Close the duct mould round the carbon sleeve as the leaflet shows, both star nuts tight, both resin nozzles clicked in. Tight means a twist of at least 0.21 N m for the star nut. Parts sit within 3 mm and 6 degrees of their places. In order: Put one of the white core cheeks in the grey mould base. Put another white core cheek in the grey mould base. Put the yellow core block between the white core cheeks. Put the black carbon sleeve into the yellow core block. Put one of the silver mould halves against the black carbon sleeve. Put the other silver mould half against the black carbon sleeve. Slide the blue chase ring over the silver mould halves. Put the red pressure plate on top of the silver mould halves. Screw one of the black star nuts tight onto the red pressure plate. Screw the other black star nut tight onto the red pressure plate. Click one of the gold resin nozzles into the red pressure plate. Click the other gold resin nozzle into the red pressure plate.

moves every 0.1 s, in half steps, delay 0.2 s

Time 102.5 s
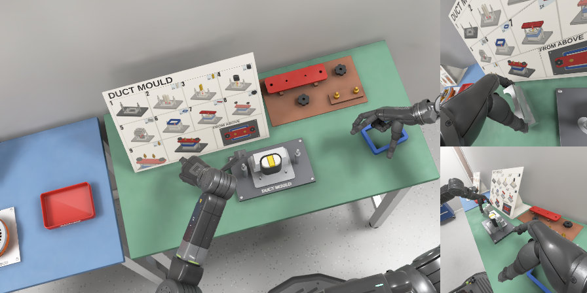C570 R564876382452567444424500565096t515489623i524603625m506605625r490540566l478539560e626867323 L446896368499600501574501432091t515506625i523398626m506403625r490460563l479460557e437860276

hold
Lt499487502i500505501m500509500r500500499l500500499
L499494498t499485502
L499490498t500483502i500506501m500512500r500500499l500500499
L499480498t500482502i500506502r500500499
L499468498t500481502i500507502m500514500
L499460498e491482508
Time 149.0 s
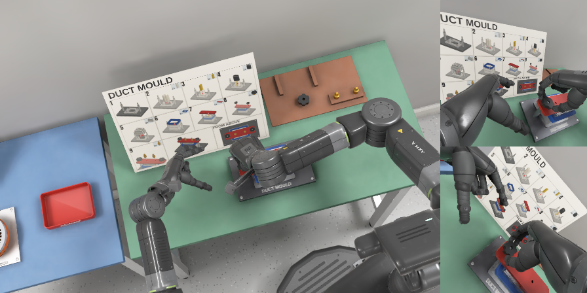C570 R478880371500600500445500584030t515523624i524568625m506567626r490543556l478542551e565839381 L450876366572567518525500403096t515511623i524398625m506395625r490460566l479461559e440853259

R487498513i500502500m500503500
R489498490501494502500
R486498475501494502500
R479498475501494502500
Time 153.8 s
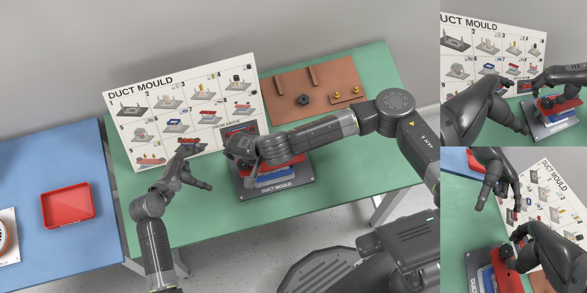C570 R475880373500600500414500551040t511517624i524572626m506573625r490541566l479539559e572836385 L450876366572567518524500403096t515511623i524398625m506395625r490460566l479461559e440852259

R505498475498496501500t506509500
R536498472500496500500t504511499
R547498491500494500500t502506499
R540498517500494500500t499499500
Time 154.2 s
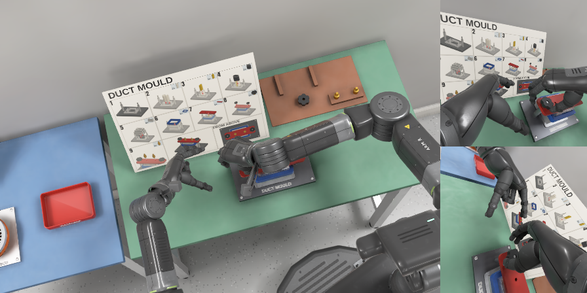C570 R473880368500600500412500548039t516518625i524573625m506573625r490541566l479539559e569837384 L450876366572567518525500403096t515511623i524398625m506395625r490460566l479461559e440852259

R529498538500494500500t497497500m500497499
R520500542500496500500m500494499e528490513
R491500537500496500500m500495499
R462500529500496500500i499494500m500499500
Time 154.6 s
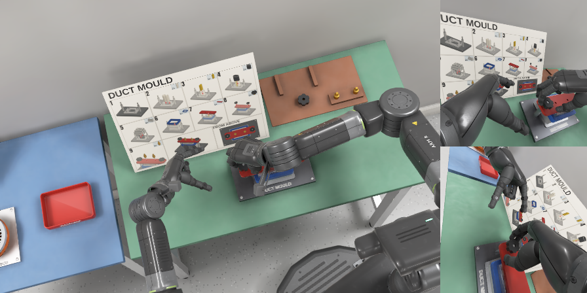C570 R479880369499600500410499544039t517523625i525577626m506576626r490541566l479539559e576837387 L450876366572567518525500403096t515511623i524398625m506395625r490460566l479461559e440852259

R463498505500494500500t500499500m500501500r500500501
R486498485500494500500i500499500
R499496469500494500500i500501500
R494498466500494500500t505503500
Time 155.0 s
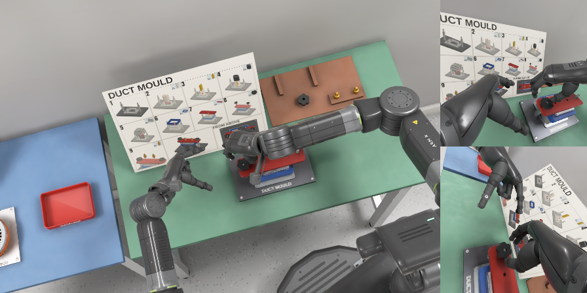C570 R475881375500600500409500541038t513519625i524572626m506572625r490541566l479539560e574836386 L450876366572567518524500403096t515511623i524398625m506395625r490460566l479461559e440852259

R485496469t506504500
R482498476501496502500t507506500
R508498476501494502500t507509499
R539498475500494500500t504510499
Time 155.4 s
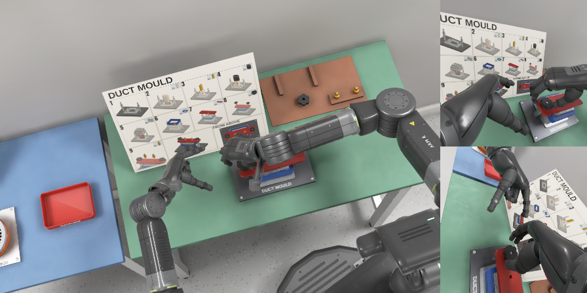C570 R474881370500600500407500538043t512515625i524573626m506573625r490541566l479539560e572836385 L450875366572567518524500403096t515511623i524398625m506395625r490460566l479461559e440852259

R550498496498494501500t501507499
R536498522498494501500t498500500e537492517
R524498541500496500500t497497501
R515500545502496499500m499494499
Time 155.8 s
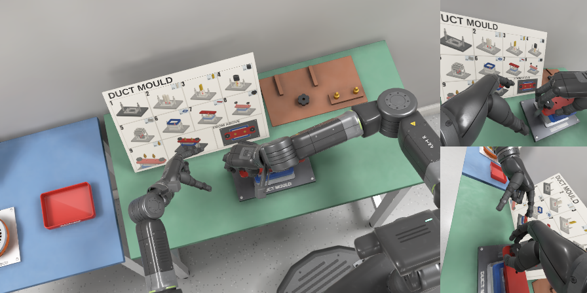C570 R477880366500600500406499534035t518524624i524573626m507575626r490541566l479539560e575837386 L449876366572567518525500403096t515511623i524398625m506395625r490460566l479461559e440852259

R486500538500496500500i499496499m499495499
R458498523500494500500t499499500i499494499m500498500
R463496498500494500500m500501500
R489498483500496500500i500499500m500501500
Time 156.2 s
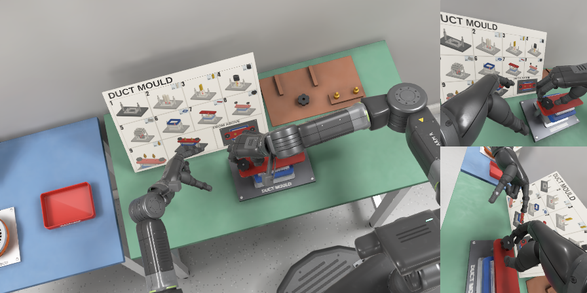C570 R479881374499600500405499531038t515521625i524575626m506572625r490541566l479539560e579835388 L450876366572567518525500403096t515511623i524398625m506395625r490460566l479461559e440852259

R505498482t502503499m500501500
Rt505504499i500501500
Rt506504499
Rt506505500
